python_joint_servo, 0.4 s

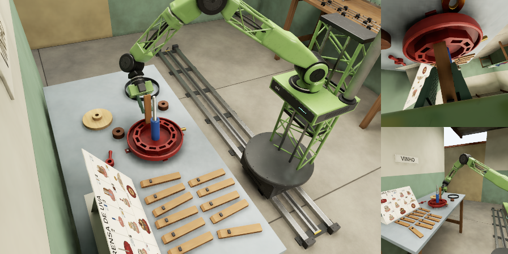R joints 19 54 84 51 73 -139, 936 -108 917, 0 79 -62, -100 0 0, 29. Torso joints 638. Base. Camera 1268 846 1819, -37 -61 -70, -89 45 7
arm.servo_j([0.328, 0.950, 1.473, 0.894, 1.269, -2.425])
arm.gripper.move(0.029)
torso.move(0.638)
base.move(0.000, 0.000, 0.000)

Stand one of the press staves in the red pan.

arm.servo_j([0.327, 0.962, 1.475, 0.897, 1.260, -2.435])
arm.gripper.move(0.015)
